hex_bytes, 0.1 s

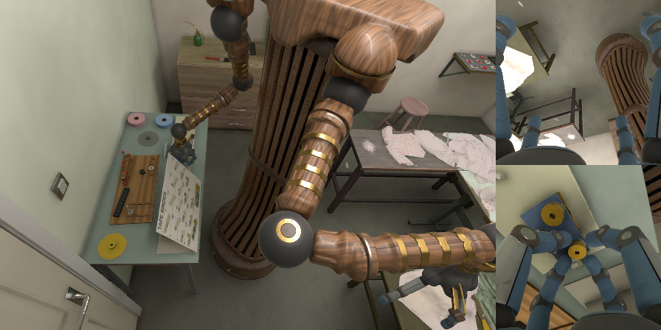R -252 1292 961, 0 100 1, 32 1 -95, 34, tips 0 -26 178, 26 0 178, 0 27 178, -27 0 178. L 536 737 191, 0 100 0, -91 0 -42, 195, tips 0 110 179, 110 0 179, 0 -110 179, -110 0 179. Base. Camera 1339, 8 79 60, 100 -10 0

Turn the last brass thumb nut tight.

8057FC80180C7F5585D2B80080080080780080C800800800800800800800800800800800800000800800800800800800800800800800800800800800800
